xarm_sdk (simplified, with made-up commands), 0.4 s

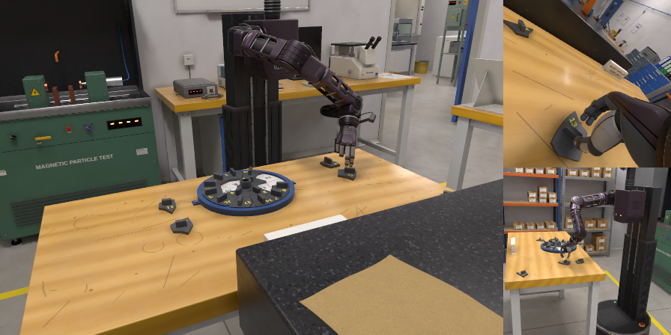R 511 -27 50, 0 -2 -100, 65 -76 1, 25, tips 12 20 104, 20 58 106, 6 58 105, -8 34 56, -18 32 50. Base. Camera 1317 -934 497, -78 50 -36, 55 83 -3
arm.set_servo_cartesian([510.9, -27.2, 50.2, 179.3, 0.8, 40.9])
arm.set_gripper_position(267)
arm.move_thumb(12.1, 20.3, 104.3)
arm.move_index(19.7, 58.1, 105.7)
arm.move_middle(5.7, 58.2, 105.2)
arm.move_ring(-7.9, 34.0, 55.5)
arm.move_little(-17.6, 32.4, 50.2)
base.move(0.0, 0.0, 0.0)

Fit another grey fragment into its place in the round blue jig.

arm.set_servo_cartesian([510.2, -27.3, 44.8, 179.5, 0.7, 41.0])
arm.set_gripper_position(258)
arm.move_thumb(12.6, 21.7, 104.3)
arm.move_index(19.7, 56.7, 105.7)
arm.move_middle(5.7, 58.3, 105.1)
arm.move_ring(-7.9, 34.0, 55.6)
arm.move_little(-17.5, 32.5, 50.3)
base.move(0.1, 0.0, 0.0)
